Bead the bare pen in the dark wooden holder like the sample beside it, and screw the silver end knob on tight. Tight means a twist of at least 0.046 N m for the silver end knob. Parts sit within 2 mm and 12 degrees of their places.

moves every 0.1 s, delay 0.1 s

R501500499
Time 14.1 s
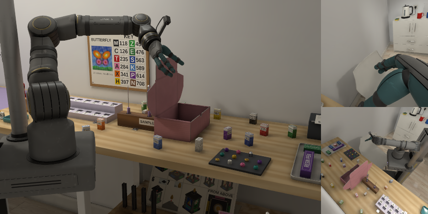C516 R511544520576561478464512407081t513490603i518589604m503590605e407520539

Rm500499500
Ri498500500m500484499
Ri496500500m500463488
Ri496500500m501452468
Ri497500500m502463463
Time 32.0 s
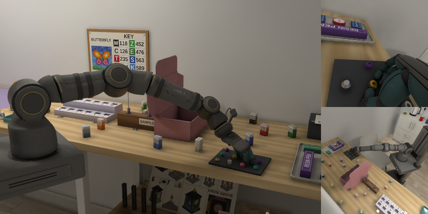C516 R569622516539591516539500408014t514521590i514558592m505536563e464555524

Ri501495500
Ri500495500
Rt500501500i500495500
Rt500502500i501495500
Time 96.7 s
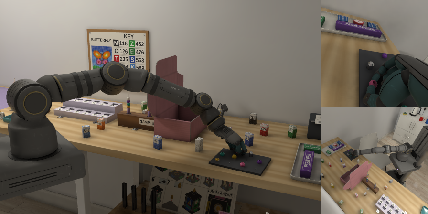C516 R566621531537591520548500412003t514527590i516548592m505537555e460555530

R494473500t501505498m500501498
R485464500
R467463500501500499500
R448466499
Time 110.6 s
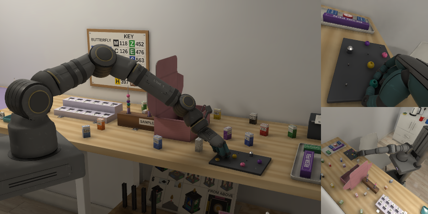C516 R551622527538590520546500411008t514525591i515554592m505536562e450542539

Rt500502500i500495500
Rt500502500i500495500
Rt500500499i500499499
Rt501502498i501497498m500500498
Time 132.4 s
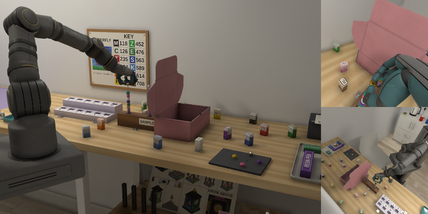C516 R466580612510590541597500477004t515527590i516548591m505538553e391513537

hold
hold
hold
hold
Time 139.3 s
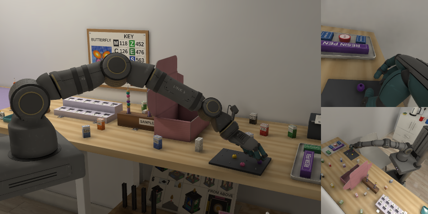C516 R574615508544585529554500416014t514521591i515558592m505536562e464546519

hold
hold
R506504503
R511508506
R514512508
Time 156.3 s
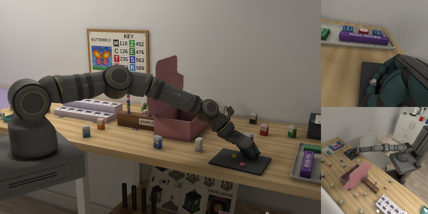C516 R575621526544585530556500417005t514526591i515550593m506537562e464556524

Rt501502498i501495497m500500498
Rt500502498m500500497
Rt501504498
Ri501495498m500500497
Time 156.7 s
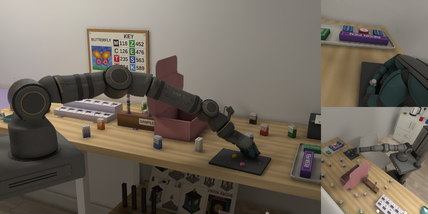C516 R575621526544585530556500417004t514526590i515549591m506537561e464556524

hold
Rm500500497
hold
hold
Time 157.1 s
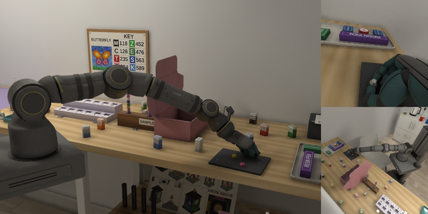C516 R575621526544585530556500417004t515526590i515548591m506537557e464556524

Rm500500498
hold
hold
Rm500500498
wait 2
R499492500
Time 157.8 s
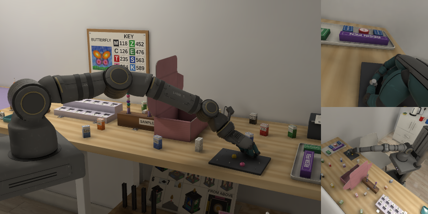C516 R575621526544585530556500417004t515526590i515548591m506537553e464556524

R498484500
R493472501
R485465502499501500500
R467465504
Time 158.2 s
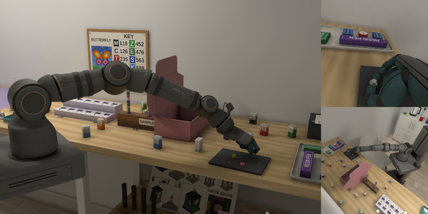C516 R574617526544584530556500417004t515526590i515548591m506537553e463553525

R447469505499502501500e460440528
R432474505
R423478506500503501500
R420480506500503502500
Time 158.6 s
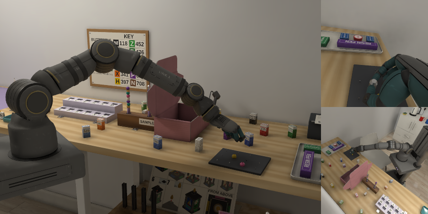C516 R557606528545585529555500416004t515526590i515548591m506537553e449533535

R419480506
R420480505499503502500
R420480506
R421481507499503501500
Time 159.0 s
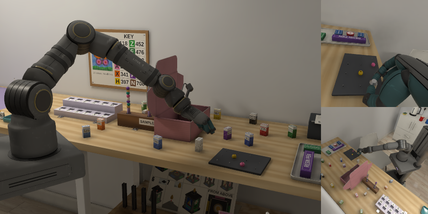C516 R533600530545585527552500415004t515526590i515548591m506537553e429521541

R421481508499503502500
R422481511499503502500
R423482515498503503500
R424483521498503504500
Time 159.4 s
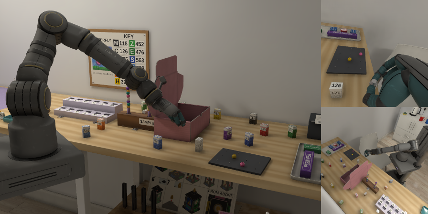C516 R509594533544586526550500413004t515526590i515548591m506537553e406515541

R426484527497502504500e433491478
R430486536497502505500
R435488543496501506500
R442490553495501508500
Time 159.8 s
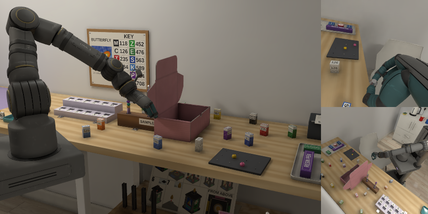C516 R490591541541588523549500413004t515526590i515548591m506537553e391513537

R448492561495500509500
R456493567495497509500
R461493571496493508500
R468491573498488506500
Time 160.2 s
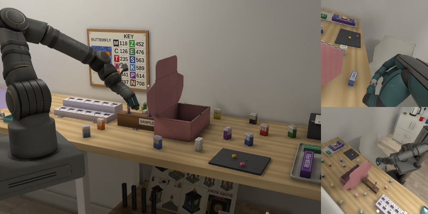C516 R474588558534592519549500413004t515526590i515548591m506537553e383514534

R473488573500483504500
R480485569503478501500
R487484562504475499500
R493483554506473497500
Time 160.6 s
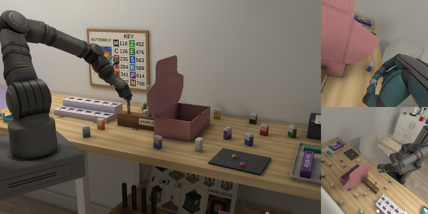C516 R466585580527594523563501422004t515526590i515548591m506537553e382515536

R497483548507473496500
R500483544507473495500
R502483542507473495500
R503483541507473495500
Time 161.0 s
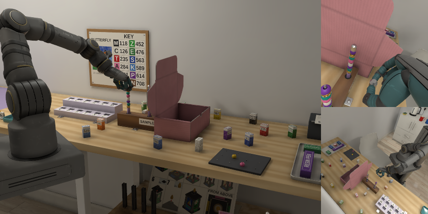C516 R465580597522590537584502446004t515526590i515548591m506537553e383514535

R503483540508474495500
R503485536507476495500t499504499m500501499
R502489531507479496500
R502499522505485497500
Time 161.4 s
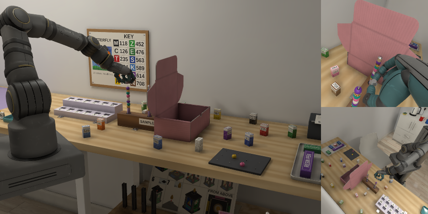C516 R465575609515586548595501469004t514526590i515548592m506538552e386512534

R502509513
R501511506502495499500
hold
R501504500
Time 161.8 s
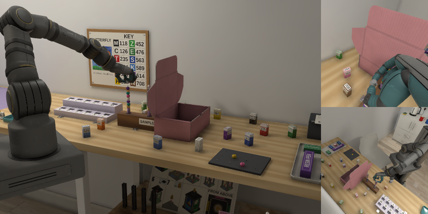C516 R465577613512585551597500477004t513526590i515548592m506538552e387512535

R501501499500500500500
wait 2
R501500499
R502501499
R503503499
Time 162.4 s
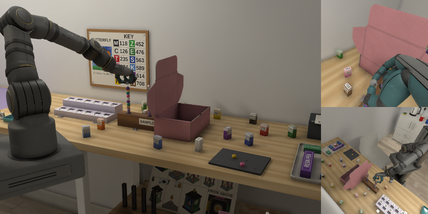C516 R465578613512585551597500477004t513526590i515548592m506538552e387512535

R503504499
R502504499
R502503499
R501503499
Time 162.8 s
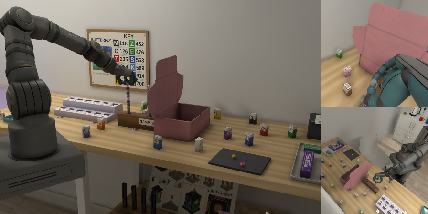C516 R466579612512585551597500477004t513526590i515548592m506538552e387513535

R501503499
R501503499
hold
hold
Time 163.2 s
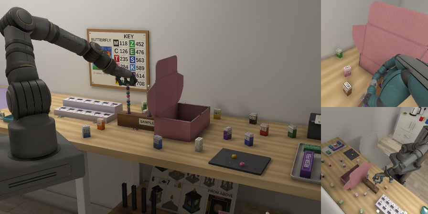C516 R466580612512585551597500477004t513526590i515548592m506538552e387513536

hold
Rt501504499i500497500
Rt502498506i499506508m500499502
Rt499484514i497523514m500499504
Rt499470514i497535511m500498506
Rt499469508i499533504m500500505
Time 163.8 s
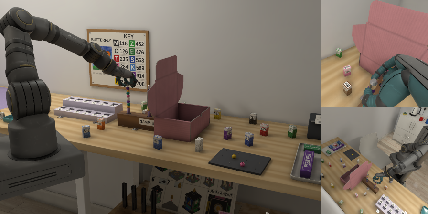C516 R466580612512585551597500477027t514513603i513569605m506537556e387513536

Rt500478501i500518499m500500505
Rt500488498i501508498m499500505
hold
Rm500500502
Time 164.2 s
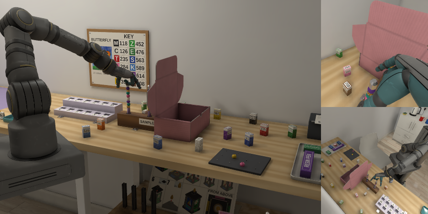C516 R466580612512585551597500477059t513490604i513588604m505536562e387513536

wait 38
R501499500497499501500t500509501i500490501
R501498500493498501500t500514501i500484501
R501496500488496502500t500515501i500484501
R501495500483495503500t500512500i500486500
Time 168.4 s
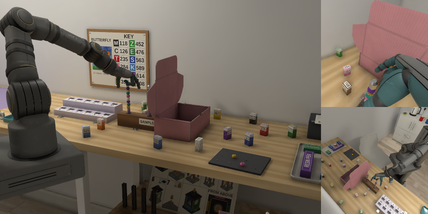C516 R466580612511587548598499478045t513499605i513577605m505536562e389513536

R501493500480494503500t499512500i499486501
R501493501478493503500t500513500i500487500
R501493501477493503500t500512500i500489500
R501494501477493504500t500509500i500494500
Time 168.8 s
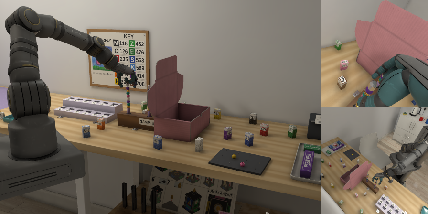C516 R466579612507594533599499483025t513512605i512563606m506536562e393513537

R501494501478493504500t500499500i500499500
R500494501480494504500t500502499i501494499m500500499
R500495500484495503500t500501500i500499500m499500500
R500497500488496502500t500502500i500499500
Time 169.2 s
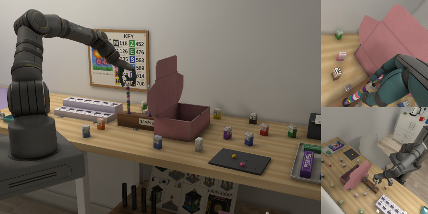C516 R465577612501600508600499491015t513518604i513555605m506536562e398516542

Rt500505499i500496499m500500499
Rt500502500i500501500m500501500
R501499499t500502500i500499500
Rt500505499i500496499m500500499
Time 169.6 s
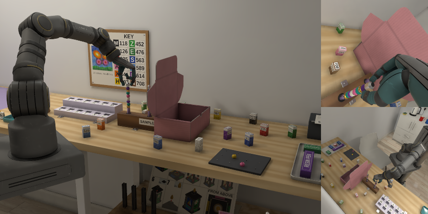C516 R465577612500600500600500494011t513522604i513554605m505537562e399517543

Rt500501500i500501500m500500501
hold
Rm500500501
hold
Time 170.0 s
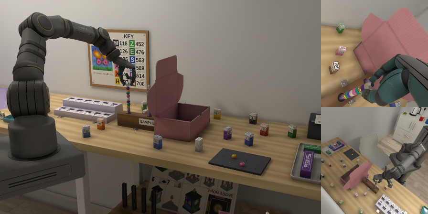C516 R465577612500600500600500494011t513523604i513555605m505537563e399517543

hold
hold
R502499499
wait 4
Rt500504500i500497500
hold
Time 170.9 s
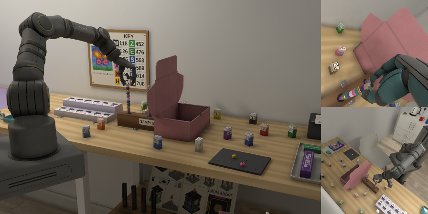C516 R466576612500600500600500494011t513523604i513555605m505537563e400517543

Rt500504500
Rt500504500i500497500
Rt500499500i500497500
Ri500497500
Ri500496500
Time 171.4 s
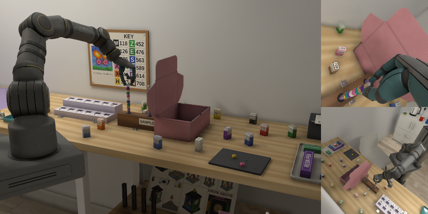C516 R465576612500600500600500494006t513526604i513551605m505537562e400517543

Ri500496500
Rt500501500i500499500
Rt500506499i500496498m500500499
Rt500509498i501493497m500500497
hold
Ri501493498m500500497
Rm500500497
hold
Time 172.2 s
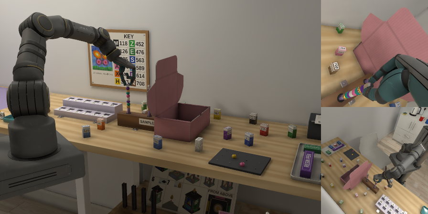C516 R466576612500600500600500494004t513527604i513549605m505537558e400517543

Rm500500497
hold
hold
Rm500500498
hold
hold
Rt501507498m500500498
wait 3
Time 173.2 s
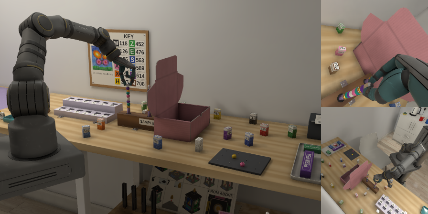C516 R466576612500600500600500494004t513527604i513549605m505537553e400517543

hold
Rt501504499i501496499m500500501
Rt500496500i500504500m500500502
Rt499495500i501505500m500500503
Rt495497500i505503500
Rt491501500i508499500m500500502
Rt489504500i510496500
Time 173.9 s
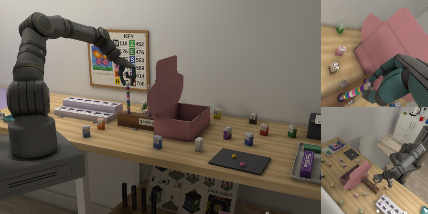C516 R466576612500600500600500494010t511523604i516553605m505537556e400517543

Rt493506500i507495500m500500502
Rt499507500i502493499
Rt505509499i496491498
Rt508510499i494490497
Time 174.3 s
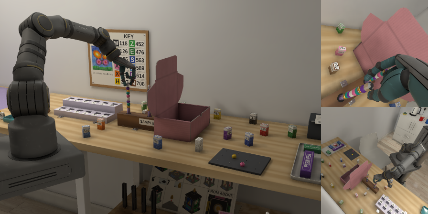C516 R466576612500600500600500494000t503529604i524547605m505537558e400517543

Rt508506499i496494498
Ri497494498m500500501
Rt508505499i497494498
Rt508506498i496494497
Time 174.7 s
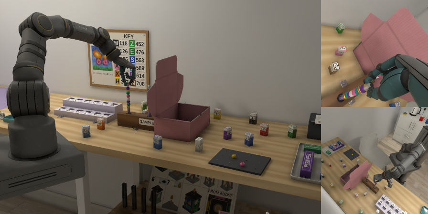C516 R466576612500600500600500494000t506530604i521545605m505537559e400517543

Ri496494497
Rt509507497i496493496
Ri497493497
Rt508509497
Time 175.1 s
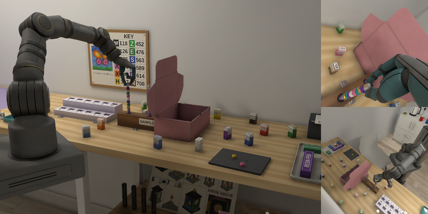C516 R466576612500600500600500494003t509527604i516548605m505537559e400517543

Ri499492497
Rt502499500i498502500
Rt502496500i498505500
Rt501495500i499505500
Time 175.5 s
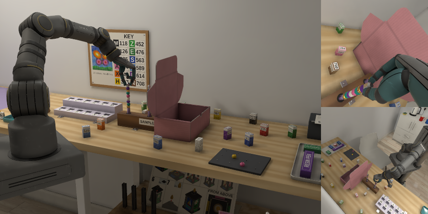C516 R466576612500600500600500494005t513526604i513550605m505537559e400517543

Rt497497500i502503500
Rt492500500i507500500
Rt488504500i510497500
Rt490505500i510495500
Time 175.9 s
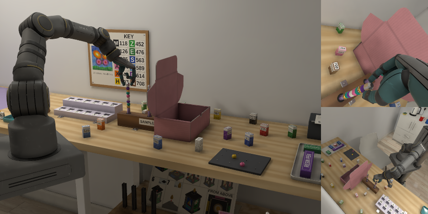C516 R466576612500600500600500494010t509523605i517553605m505537559e400517543

Rt496507499i505494499
Rt503509499i498492498
Rt507510498i494490497
Rt509506499i495492498
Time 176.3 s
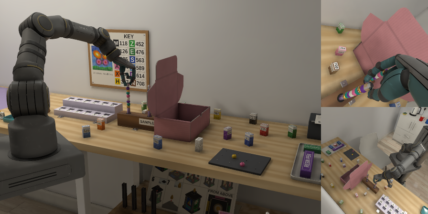C516 R465576612500600500600500494000t504531604i522545604m505537559e400517543

Ri497494499
Ri497494498
Rt508506498
Ri496494497
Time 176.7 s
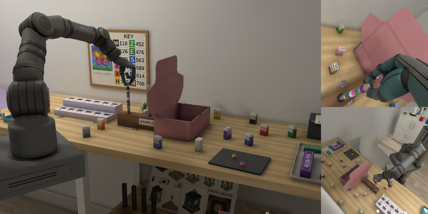C516 R466576612500600500600500494000t506529604i520546605m505537559e400517543

Rt508507498i496494497
Rt508508498i496493497
Rt508509497
hold
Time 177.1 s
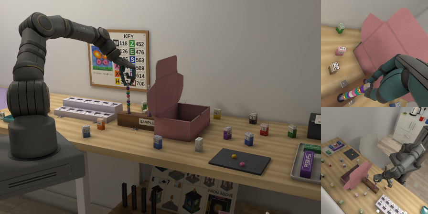C516 R466576612500600500600500494003t510527605i515548605m505537559e400517543

Rt504500500i499501500
Rt503497500i499503500
Rt502496500i499505500
Rt499497499i500504499
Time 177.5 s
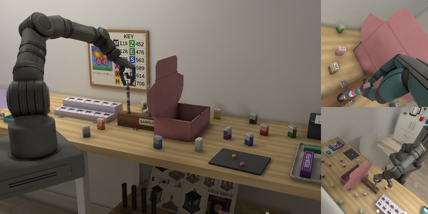C516 R466576612500600500600500494006t514525605i513550606m505537559e400517543

Rt494498500i505502500
Rt489502500i509498500
Rt488505500i510495500
Rt493506500i507494500
